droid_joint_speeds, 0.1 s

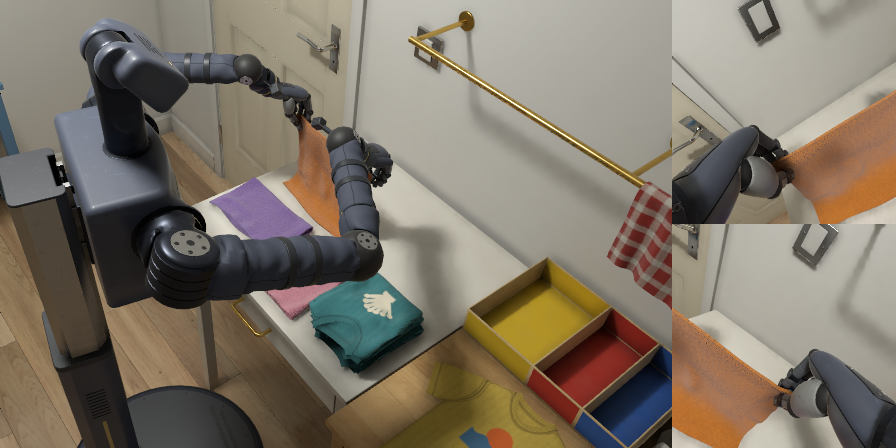R joints 73 5 -80 79 37 -68 63, 609 124 997, 8 12 -99, 95 28 11, 0, tips 15 40 125, 20 53 126, 4 51 126, -13 47 122, -27 49 109. L joints 26 73 -30 110 54 -52 45, 548 380 996, 14 -17 -98, -98 -14 -11, 0, tips 17 -42 123, 21 -57 125, 3 -52 124, -13 -50 122, -27 -52 109. Torso joints 751. Base. Camera -91 -1002 2095, 35 63 -69, 90 -44 6

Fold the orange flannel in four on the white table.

[-0.07, -0.16, -0.02, -0.47, -0.04, 0.32, -0.18, 1.00, 0.000, 0.000, 0.000, 0.000, 0.000, 0.000, 0.000, 0.000, 0.000, 0.000, 0.000, 0.000, 0.000, 0.000, 0.000, 0.17, -0.31, -0.10, -0.39, -0.04, 0.01, -0.28, 1.00, 0.000, 0.000, 0.000, 0.000, 0.000, 0.000, 0.000, 0.000, 0.000, 0.000, 0.000, 0.000, 0.000, 0.000, 0.000, 0.000, 0.000, 0.000, 0.00]
